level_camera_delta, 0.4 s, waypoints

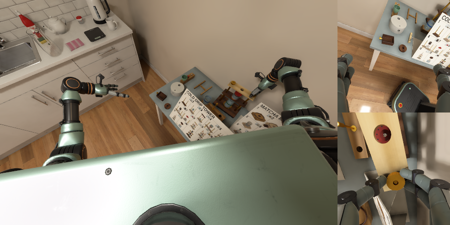R 566 628 432, 0 100 0, 82 0 57, 24, tips 0 -20 145, 12 18 146, -12 24 146. L -299 576 416, 65 67 37, 69 -31 -65, 126, tips 0 75 145, 12 -74 147, -12 -74 147. Base. Camera 890, 0 90 43, 100 0 0

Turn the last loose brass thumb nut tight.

R500500500500500500517t500492500i500512500m500505500 L500500500 B500500500
